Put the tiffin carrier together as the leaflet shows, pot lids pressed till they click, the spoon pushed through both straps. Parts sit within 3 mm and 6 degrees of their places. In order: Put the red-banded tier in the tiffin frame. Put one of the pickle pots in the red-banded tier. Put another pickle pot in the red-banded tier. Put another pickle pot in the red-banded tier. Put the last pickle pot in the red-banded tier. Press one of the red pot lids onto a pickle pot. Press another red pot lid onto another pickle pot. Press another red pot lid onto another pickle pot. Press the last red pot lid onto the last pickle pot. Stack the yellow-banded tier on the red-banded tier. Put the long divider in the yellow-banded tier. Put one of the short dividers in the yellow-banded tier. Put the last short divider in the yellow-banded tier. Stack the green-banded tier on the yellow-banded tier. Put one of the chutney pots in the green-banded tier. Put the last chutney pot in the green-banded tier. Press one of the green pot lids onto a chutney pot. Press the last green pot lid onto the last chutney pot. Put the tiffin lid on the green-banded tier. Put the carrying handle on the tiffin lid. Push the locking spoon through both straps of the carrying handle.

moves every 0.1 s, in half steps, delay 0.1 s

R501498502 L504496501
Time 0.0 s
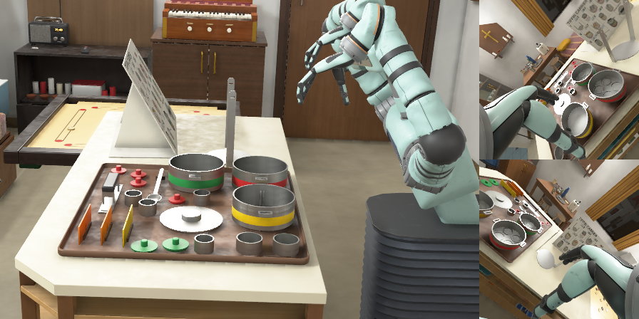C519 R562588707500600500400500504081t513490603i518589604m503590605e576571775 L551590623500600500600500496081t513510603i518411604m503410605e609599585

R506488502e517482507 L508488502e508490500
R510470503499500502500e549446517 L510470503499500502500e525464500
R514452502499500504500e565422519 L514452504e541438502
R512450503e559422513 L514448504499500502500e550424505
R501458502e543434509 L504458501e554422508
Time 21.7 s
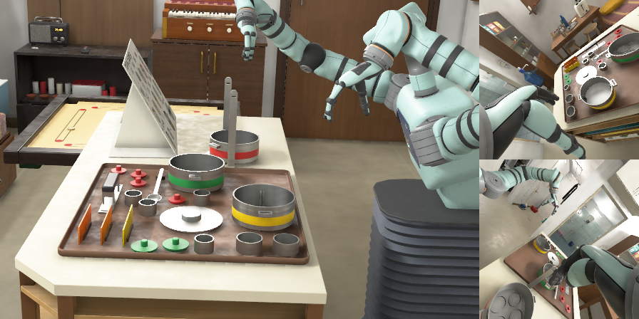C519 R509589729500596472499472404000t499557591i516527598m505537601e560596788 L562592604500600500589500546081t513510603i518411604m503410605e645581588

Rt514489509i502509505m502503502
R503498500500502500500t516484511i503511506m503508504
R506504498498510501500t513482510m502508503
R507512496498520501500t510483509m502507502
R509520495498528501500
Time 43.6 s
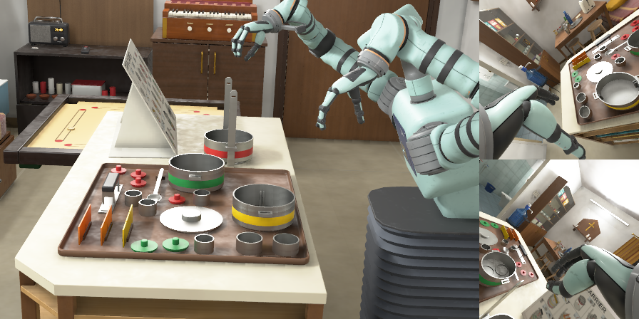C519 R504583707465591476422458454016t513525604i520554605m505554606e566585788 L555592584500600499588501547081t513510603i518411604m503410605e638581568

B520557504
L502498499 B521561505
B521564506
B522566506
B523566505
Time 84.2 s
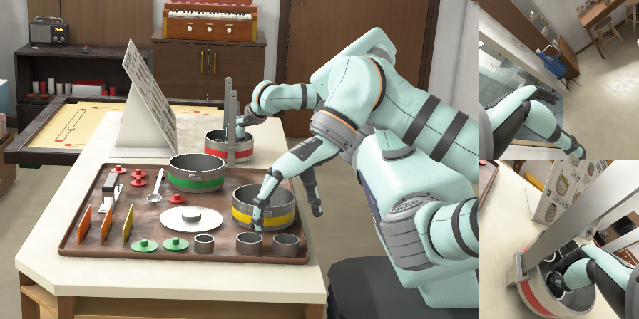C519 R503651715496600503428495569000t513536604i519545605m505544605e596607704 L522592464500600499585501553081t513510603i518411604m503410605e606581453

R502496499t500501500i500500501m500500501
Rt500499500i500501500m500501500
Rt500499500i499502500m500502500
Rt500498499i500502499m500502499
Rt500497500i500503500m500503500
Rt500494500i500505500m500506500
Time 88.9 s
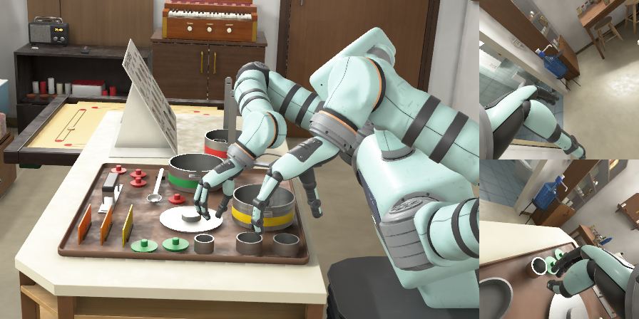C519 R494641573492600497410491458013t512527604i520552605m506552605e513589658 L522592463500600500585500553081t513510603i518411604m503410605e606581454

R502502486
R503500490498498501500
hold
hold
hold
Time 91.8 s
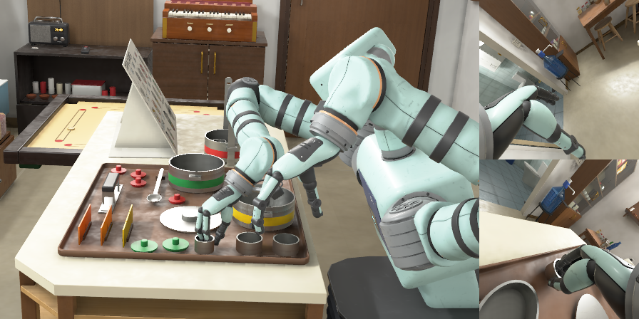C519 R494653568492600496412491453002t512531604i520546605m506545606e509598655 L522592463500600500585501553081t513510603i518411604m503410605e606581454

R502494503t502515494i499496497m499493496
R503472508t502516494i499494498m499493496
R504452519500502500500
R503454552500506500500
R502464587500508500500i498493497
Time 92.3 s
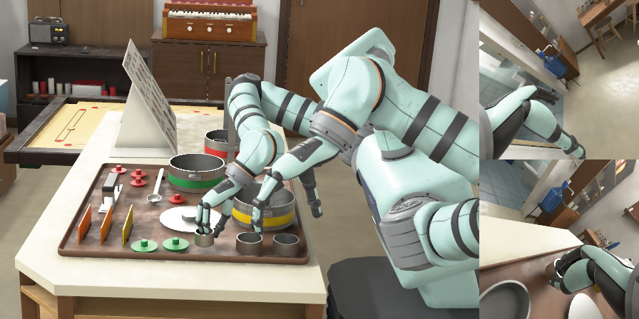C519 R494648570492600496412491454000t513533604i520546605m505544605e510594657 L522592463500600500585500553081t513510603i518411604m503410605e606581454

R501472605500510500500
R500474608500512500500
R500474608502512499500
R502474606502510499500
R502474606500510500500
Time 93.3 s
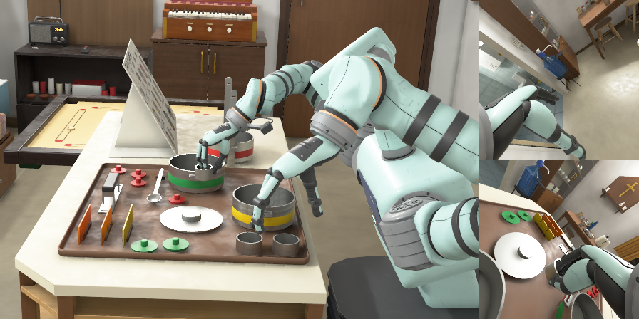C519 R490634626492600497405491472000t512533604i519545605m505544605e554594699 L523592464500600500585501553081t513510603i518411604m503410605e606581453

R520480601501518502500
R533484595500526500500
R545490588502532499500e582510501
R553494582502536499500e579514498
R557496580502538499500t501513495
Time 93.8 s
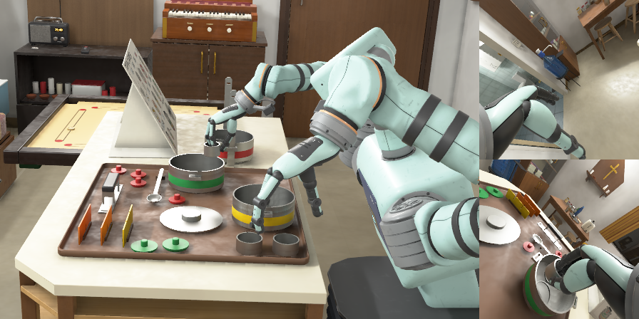C519 R494630654491600499401491491000t512533604i519545605m505544605e579595703 L523592464500600500585501553081t513510603i518411604m503410605e606581453

R561496579502538499500
R561498579502538499500
R561498579502538499500e573512475
R557498580502538499500e563512475
R551498582500538500500e549506475
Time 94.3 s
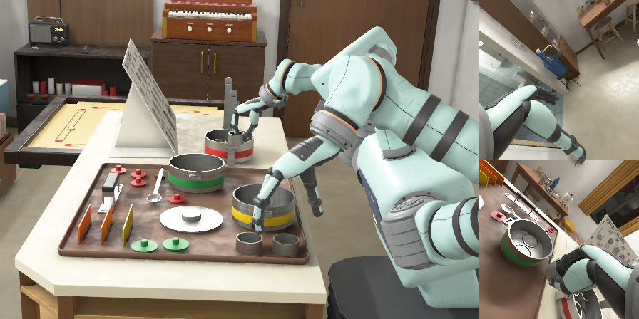C519 R509630677491600502404491526000t512533604i519545605m505544605e603599700 L523592464500600500585501553081t513510603i518411604m503410605e606581453

R537498584500540500500e529496482
R522496587502540499500e507492493
R504496588502538499500e483488504
R486498591502538499500e466484514
R477498592502538499500e452480519
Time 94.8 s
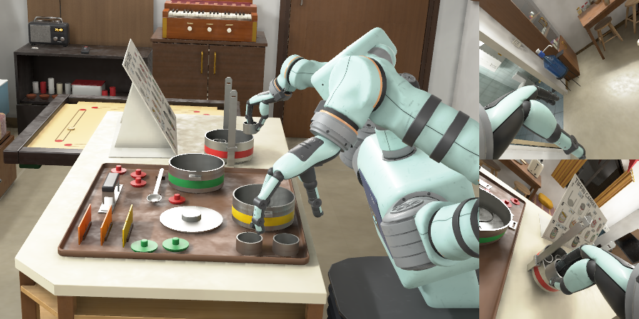C519 R515630701493600504419491559000t512533604i519545605m505544605e611599697 L523592464500600500585501553081t513510603i518411604m503410605e606581453

R473500590503536500500e446482521
R476510571503530500500e454488518
R484522546503520500500e465494513
R491524521503510500500e479500508
R496522505
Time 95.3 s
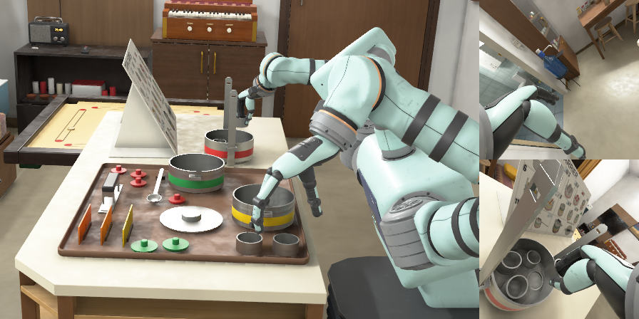C519 R508633722495600506439492579000t512533604i519545605m505544605e600595700 L522592464500600499585501553081t513510603i518411604m503410605e606581453

R500512500t501511496i499495498m500494497
Rt500509497i499496498m500495498
hold
hold
Ri500496499
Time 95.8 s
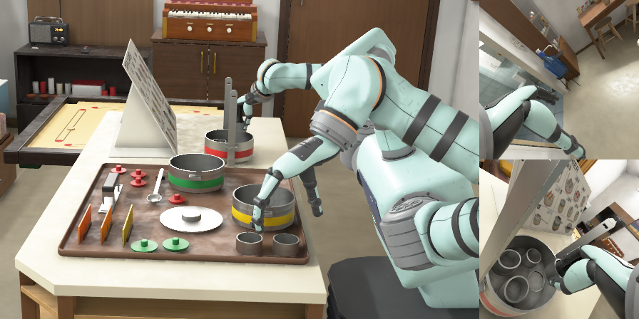C519 R507636723495600507440491580000t512532604i519545604m505544605e599595700 L523592464500600499585501553081t513510603i518411604m503410605e606581453

hold
hold
hold
hold
hold
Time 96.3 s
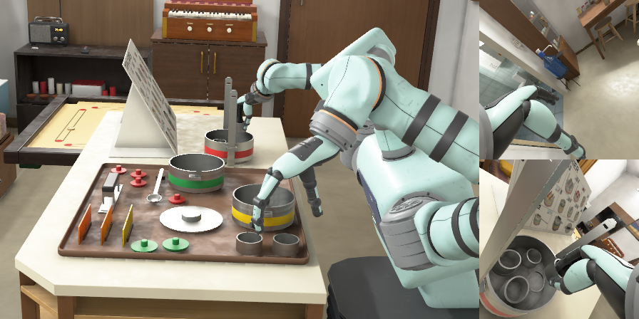C519 R507636722495600507440491580000t511532604i520545605m505545605e599595700 L522592464500600499585501553081t513510603i518411604m503410605e606581453

hold
R500496497
hold
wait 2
R499514496500500503500
R497532495497500507500
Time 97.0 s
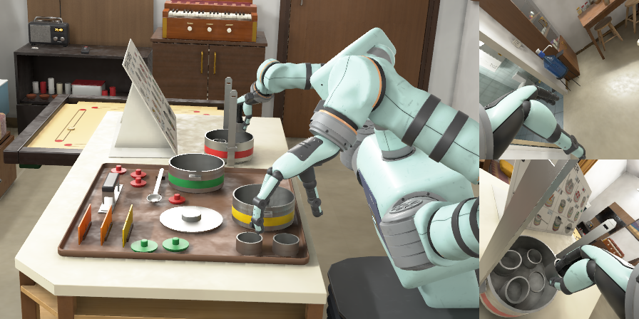C519 R507637722495600507440491580000t511532604i520545605m505545605e599595700 L522592464500600499585501553081t513510603i518411604m503410605e606581453

R500542500489500508500
R502544503480500509500
R502532503485500506500t502511496i499495498
R503518500t502512496i499494498m500494497
R503508498t502513495i498493497m500493496
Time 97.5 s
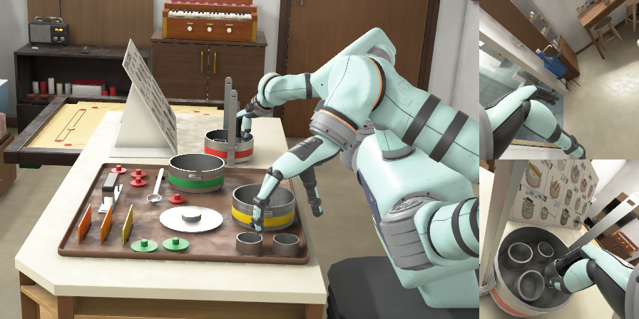C519 R506648722490599496441497580000t512532604i520545605m505545605e600596700 L523592464500600499585501553081t513510603i518411604m503410605e606581453

R502504499
R502504499
R502502499504500499500i499494498m499494497
R502502499510500497500e493504505
R502502499514500495500
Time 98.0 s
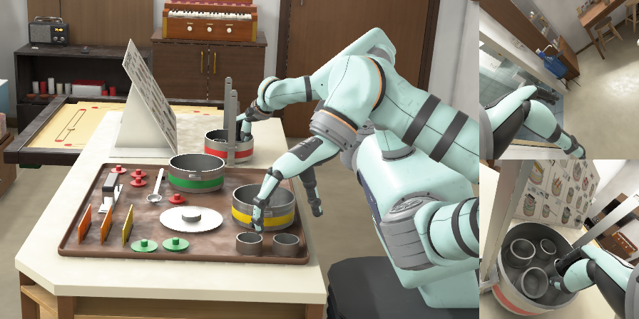C519 R506650722490600498441495580000t512533604i519545605m506544605e599596700 L522592464500600499585501553081t513510603i518411604m503410605e606581453

R501502494515500494500
R501502494515500497500
R500500497509500499500
hold
R502496499
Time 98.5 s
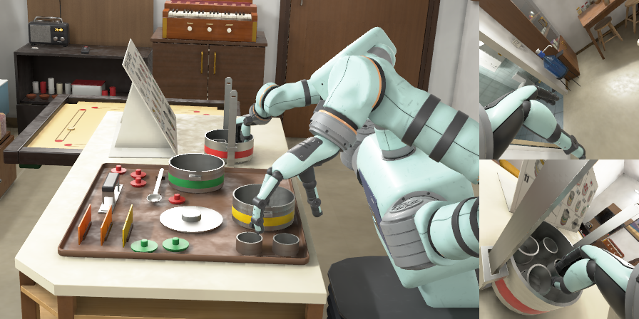C519 R506651722493599510441488579000t512533604i519545605m506544605e598596701 L522592464500600499585501553081t513510603i518411604m503410605e606581453

hold
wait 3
Rt501506498i500497499m500497499
R502496499t500499500i500499500m500499500
Ri500501500m500501500
Rt500499500i500502500m500502500
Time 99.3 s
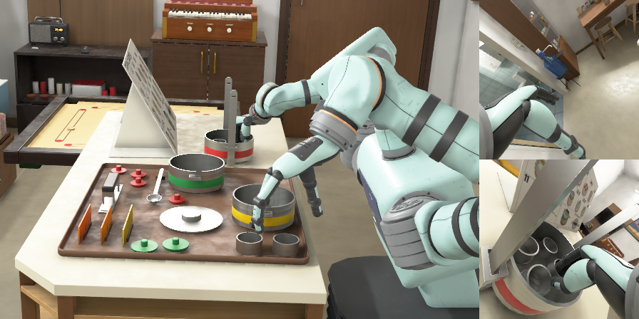C519 R506651722493599509441488579000t512532604i519546605m506545605e598596701 L523592464500600499585501553081t513510603i518411604m503410605e606581453

Rt500499500i500503500m500503500
Rt500498500i500503500m500503500
Rt500497500i499504500m500503500
Ri499502500
Ri500502500m500502500
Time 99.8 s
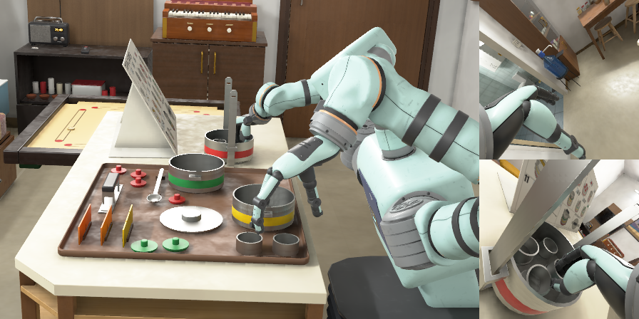C519 R506651721493599509440488579007t512529604i519549605m506548605e598596701 L522592464500600499585501553081t513510603i518411604m503410605e606581453

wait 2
R502496499
R502494499
hold
R502482499
R503458500m500502500
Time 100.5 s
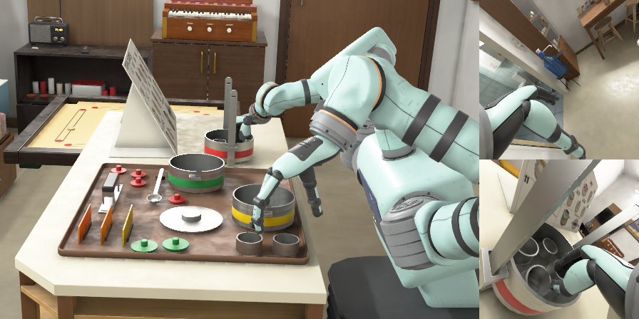C519 R506651721493599509440488579010t512528604i519551605m506550605e598596701 L522592464500600499585501553081t513510603i518411604m503410605e606581453

R503432500i501501500
R502410499t501499501e502500499
R498398497e491502504
R491396494e477496506
R468412483500498500500t500494500i500506500m500506500e455492512
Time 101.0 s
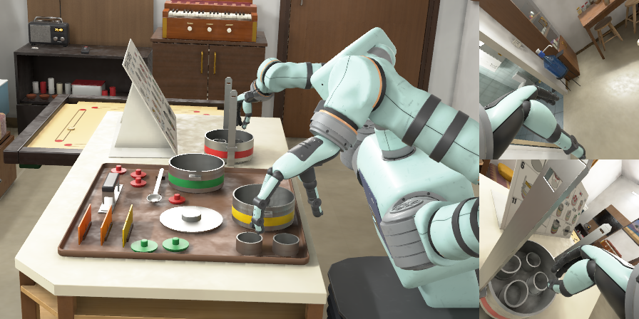C519 R506631721493599509440488579012t513527605i520552605m506552605e599595700 L523592464500600499585501553081t513510603i518411604m503410605e606581453

R438440471500492500500t500493500m500507500
R416470461499488498500i500506500
R407498455499488498500
R404512455500488500500
R407516455500488500500
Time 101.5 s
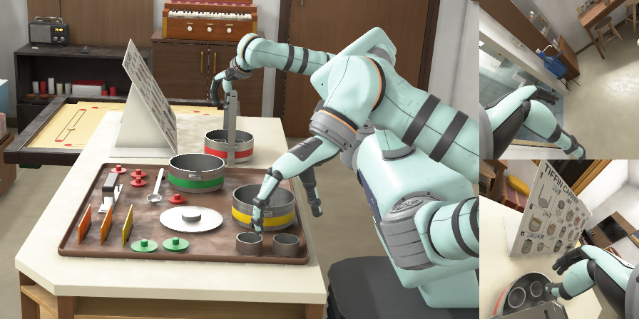C519 R489619712494599508435490575025t513520605i520558605m506559605e580594703 L522592464500600499585501553081t513510603i518411604m503410605e606581453

R408516453498486501500
R408516453498486501500
R410518449500488500500
R414522441501488502500
R423524432500486503500e422510477
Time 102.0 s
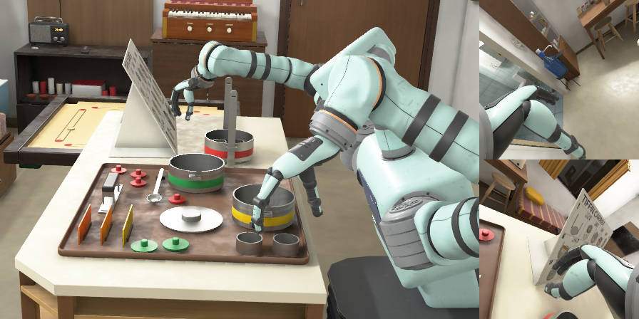C519 R464624697495600506426492567026t513520605i520559605m506559605e555596700 L522592464500600499585501553081t513510603i518411604m503410605e606581453

R432526425498486501500e430506474
R439526421500488500500
R444528417500488503500
R455534426498488501500
R467538447500492500500
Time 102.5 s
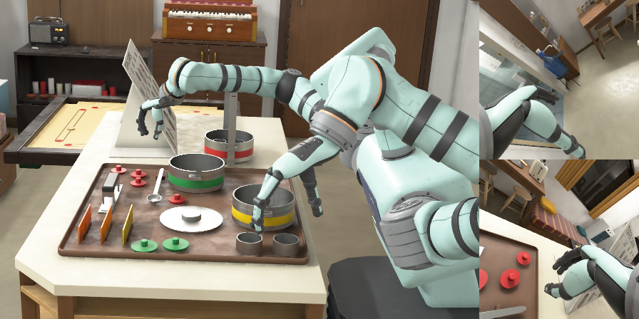C519 R446632675494600504418493557026t513520605i520559605m506559605e536599691 L523592464500600499585501553081t513510603i518411604m503410605e606581453

R482536468
R495528486498498501500
R502516499
R503506500
R503500500
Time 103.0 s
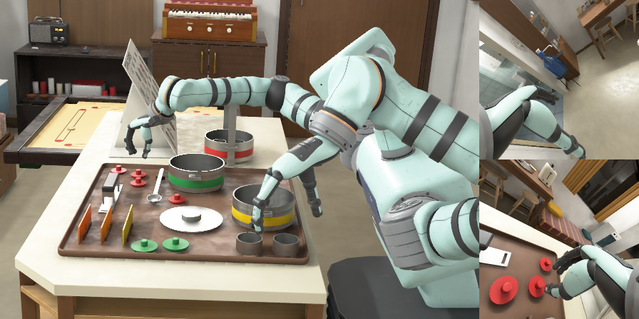C519 R442641667494600503416493554026t513520605i520559605m506559605e531603688 L522592464500600500585501553081t513510603i518411604m503410605e606581454

hold
hold
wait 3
R503516500501498502500
R504534502
R504540502
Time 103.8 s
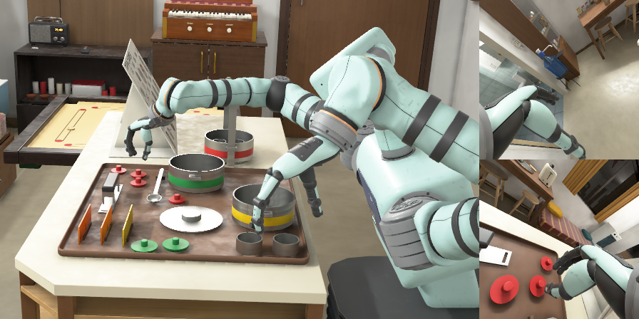C519 R442643667494600504416493554026t513520605i520559605m506559605e531604689 L523592464500600500585501553081t513510603i518411604m503410605e606581454

R503536500t500504500i500497500m500497500
R502526499t500507500i500495500m500495500
R502516499m500495500
R503508500t500506500i500495500m500494500
R503502500t500505500i500495500m500494500
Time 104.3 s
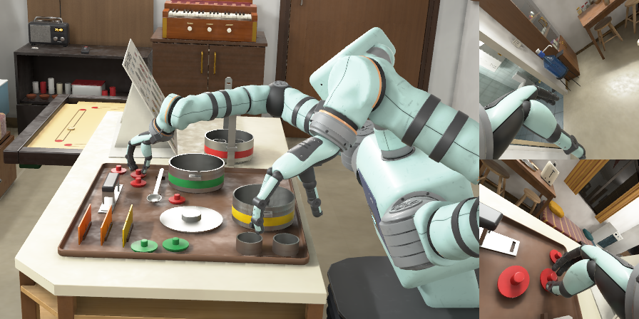C519 R442652667493600504416493553017t513525605i520555605m506555605e531607689 L522592464500600500585501553081t513510603i518411604m503410605e606581454

Rt500505500i500495500m500494500
Rt500505500i500495500m500494500
Rt500506500i500500499m500500499
Rt500505498i500498499m499497498
Rt501510496i499495498m499495497
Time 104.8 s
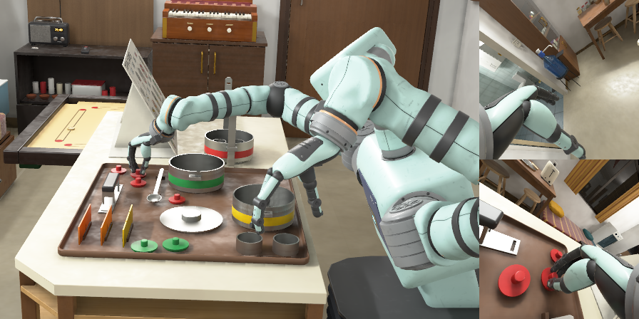C519 R442652667493600504416493553009t513529606i520551606m506550606e531607689 L523592464500600500585501553081t513510603i518411604m503410605e606581453

Rt501514494i499492498m499491497
hold
hold
R503494500
R503472500m500493496
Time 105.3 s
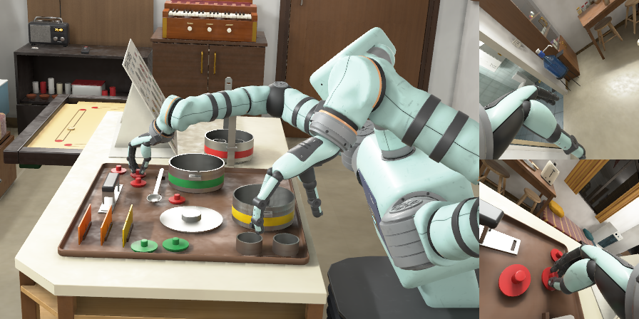C519 R442653667494600504416493553006t513531604i521549605m505549606e531607689 L522592464500600500585501553081t513510603i518411604m503410605e606581453

R502448503
R510430517500492500500
R521422537500484500500
R530426557500478500500
R538434571500472500500
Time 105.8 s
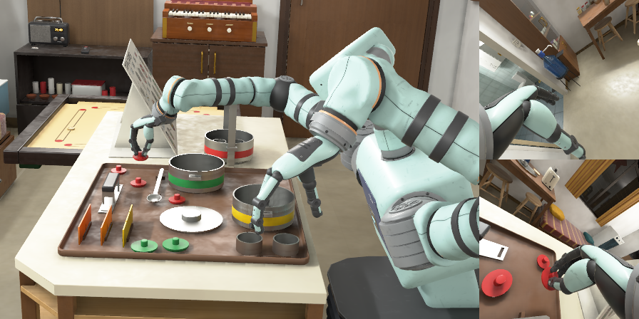C519 R444639671493600503413493548006t513531604i521549605m506549605e535603692 L522592464500600500585500553081t513510603i518411604m503410605e606581454

R549444573500470500500
R561454569502472499500
R575468562502478499500
R587480554499482498500
R592488547499486498500
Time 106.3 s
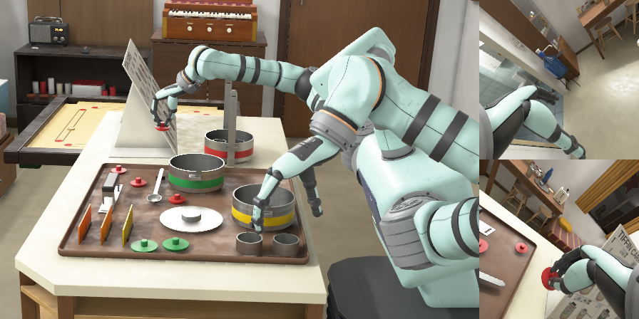C519 R457626691493600502403492525006t513531604i521549605m506549605e554598700 L522592464500600500585501553081t513510603i518411604m503410605e606581453

R596494542499486498500
R597498540499486498500e591484497
R595498541499486498500e586490493
R591506539499486498500e578496489
R582518533499488498500
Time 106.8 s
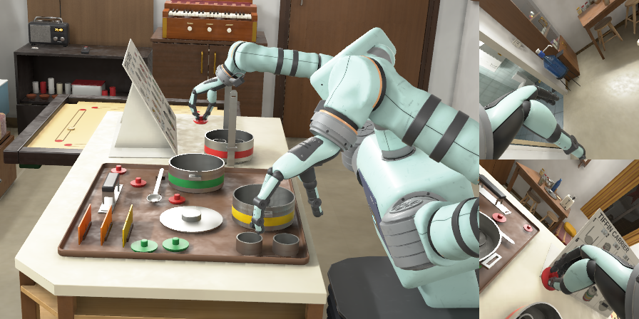C519 R481625705492600501401492511006t513531604i521549605m506549605e581593702 L523592464500600500585501553081t513510603i518411604m503410605e606581453

R553538519
R523548508
R507540503
R503526500
hold
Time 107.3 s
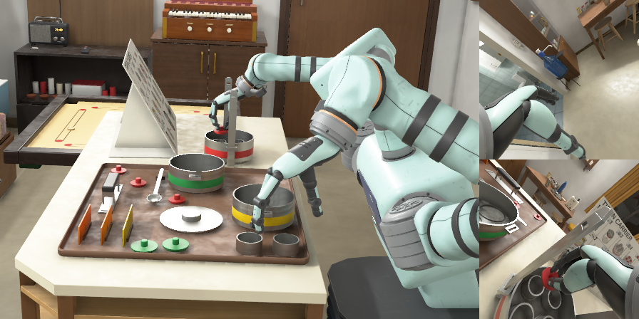C519 R493634711493600501400493506006t513531604i521549605m506549605e592592701 L522592464500600499585501553081t513510603i518411604m503410605e606581453

R502500499
hold
hold
R502496499
Ri498493497m499493497
hold
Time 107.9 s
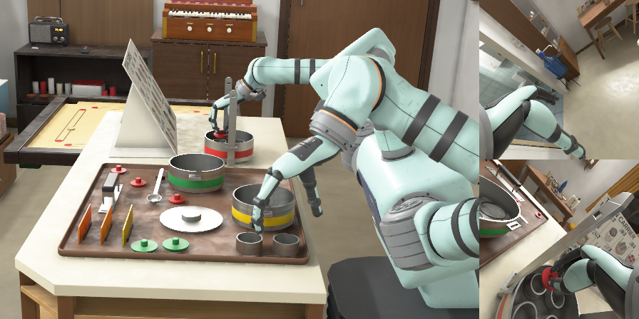C519 R493636711493600501400493506006t513531604i521549605m506549605e592592701 L522592464500600499585501553081t513510603i518411604m503410605e606581453

hold
hold
R502514499
R503532498499500498500
R503530498
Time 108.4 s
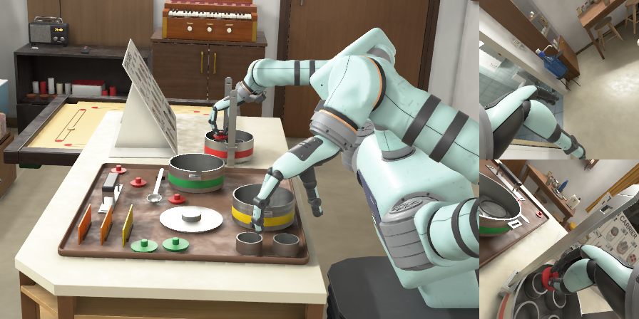C519 R493639711493600500400493506006t513531604i520549605m505549605e592592701 L523592464500600499585501553081t513510603i518411604m503410605e606581453

R502522499
R502516499
R502510499
R502510499
R502510499
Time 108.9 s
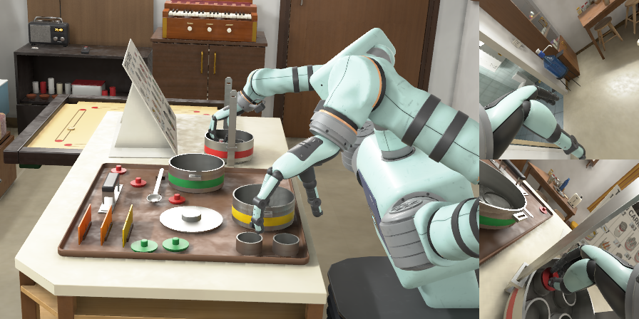C519 R493645710494600500400494506006t513531604i520549605m505549605e591593701 L522592464500600499585501553081t513510603i518411604m503410605e606581453

R503512500
R503514500
R500514500
Ri499494498
R501514502
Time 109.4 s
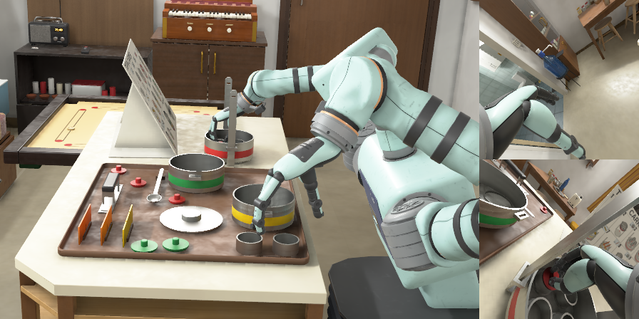C519 R493645710494600500400494506005t512532604i520550605m505550605e591592701 L523592463500600500585501553081t513510603i518411604m503410605e606581453

hold
hold
R501506502
R501500502t501509497i499495499m500494498
R501498502t500503499i499498499m500498499
Rt500499500i500501500m500501500
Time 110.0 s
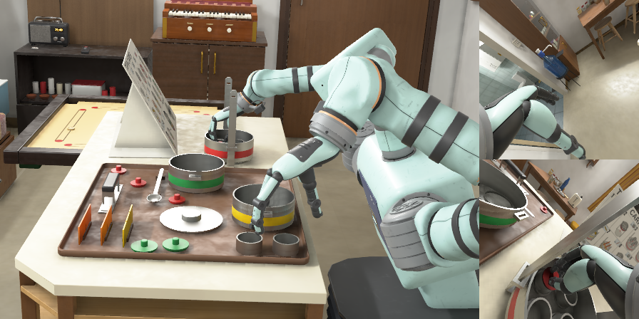C519 R493645710494600500400494506006t513532604i521550605m505550605e591592701 L522592464500600500585500553081t513510603i518411604m503410605e605581453

R503498500i500502500m500502500
Rt500498500i500502500m500502500
Rt500498500i500502500m500503500
Rt500497500i500503500m500503500
Rt500497500
Rt499496500i500501500m500501500
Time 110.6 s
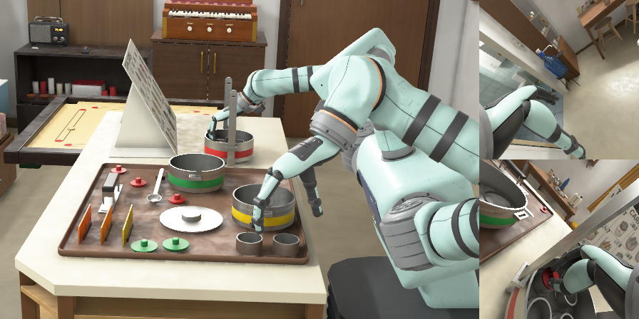C519 R493645710494600500400494506011t513530604i521553605m505554606e591592701 L523592464500600499585501553081t513510603i518411604m503410605e606581453

Ri500499500
hold
hold
R502496499
hold
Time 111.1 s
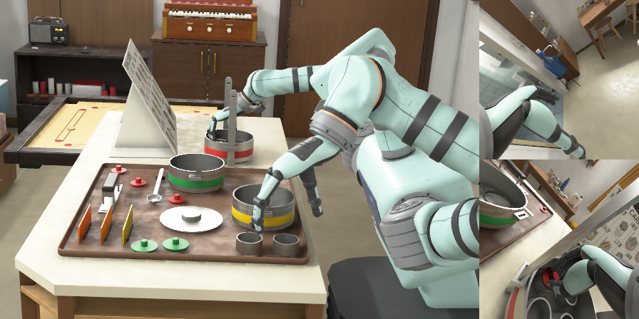C519 R493645710494600500400494506014t512527603i521553605m505555606e591592701 L523592464500600499585501553081t513510603i518411604m503410605e606581454

R502490499
R502468499t500499501i500501500
R502444499t501499501i499501500e500504503
R499420498e495504503
R491406494t501496500i499503500m500502500
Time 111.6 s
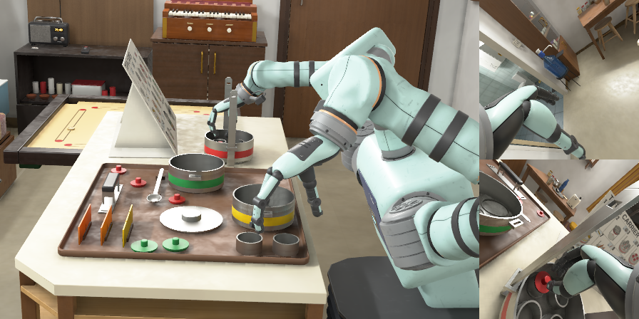C519 R493637710494600500400494506016t512525604i520554605m505555606e592593701 L523592464500600499585501553081t513510603i518411604m503410605e606581453

R467418481500506500500t500495500i500505500m500504500
R438436468500514500500
R418466457500518500500
R409492451501520502500
R407504451501522502500
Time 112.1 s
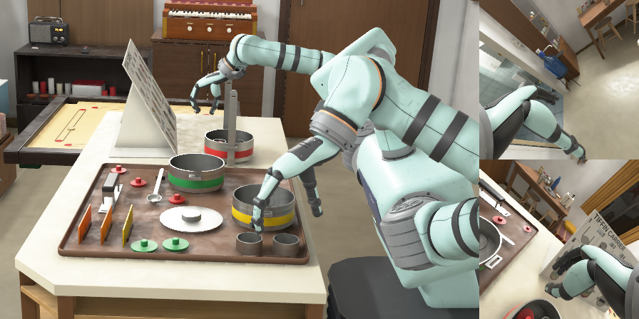C519 R479621702495600500402495517025t512521604i520558605m505559606e579592702 L522592464500600499585501553081t513510603i518411604m503410605e606581453

R407504451501522502500
R405504449501520502500
R405506449502520503500e386520478
R405506449504522502500
R405504449504522502500
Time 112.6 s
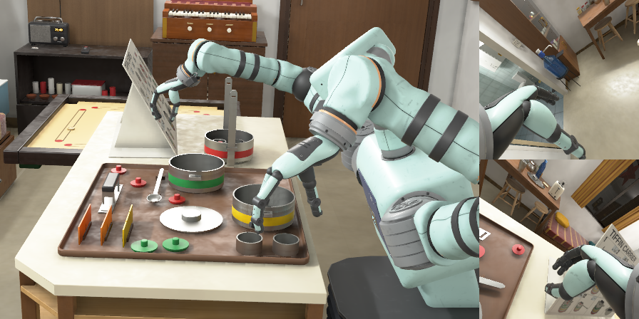C519 R453622687495600502407495536026t512520604i520559605m505559606e550598699 L522592464500600499585501553081t513510603i518411604m503410605e606581453

R405506449502520503500
R409512451501520502500
R425536460501516502500
R448562471502512503500
R475568486
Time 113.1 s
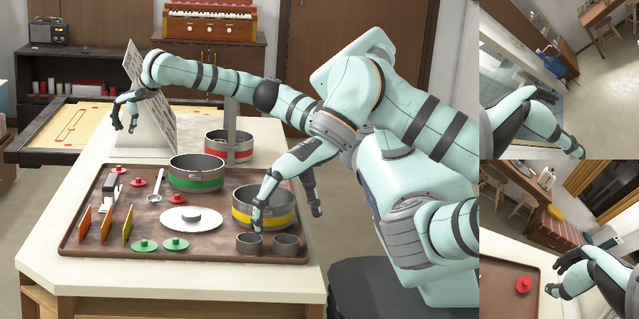C519 R430629673495600503415495552026t512520604i520559605m505559606e524603682 L522592464500600500585501553081t513510603i518411604m503410605e606581453

R495560496
R503542500
R504524502e498506501
R503510500
hold
